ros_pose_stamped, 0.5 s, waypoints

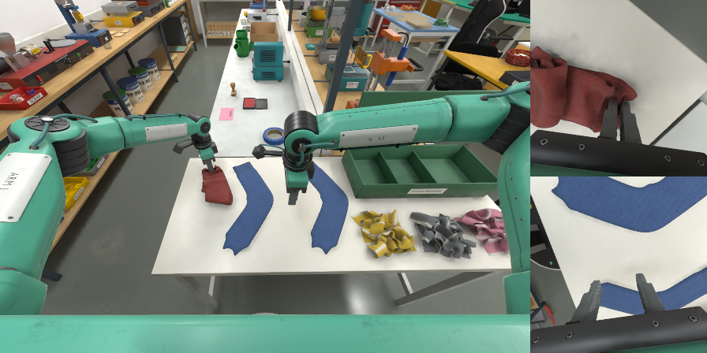R 479 -75 166, 1 0 -100, 100 1 1, 49. L 717 227 16, -5 -3 -100, 91 42 -6, 5. Base. Head 0 49. Camera 134 0 631, 66 0 -75, 0 -100 0
right_pose: {position: {x: 0.4791, y: -0.0747, z: 0.1660}, orientation: {x: 0.704, y: 0.710, z: 0.003, w: 0.004}}
right_gripper: {position: 0.0489}
left_pose: {position: {x: 0.7168, y: 0.2271, z: 0.0162}, orientation: {x: -0.538, y: -0.842, z: 0.028, w: 0.015}}
left_gripper: {position: 0.0052}
base: {forward: 0.0000, left: 0.0000, turn_left: 0.000}
head: {pan: -0.001, tilt: 0.849}

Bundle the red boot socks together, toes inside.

right_pose: {position: {x: 0.4793, y: -0.0744, z: 0.1658}, orientation: {x: 0.702, y: 0.712, z: 0.003, w: 0.005}}
left_pose: {position: {x: 0.7108, y: 0.2257, z: 0.0329}, orientation: {x: -0.540, y: -0.841, z: 0.008, w: 0.006}}
left_gripper: {position: 0.0004}
base: {forward: 0.0001, left: -0.0002, turn_left: 0.000}
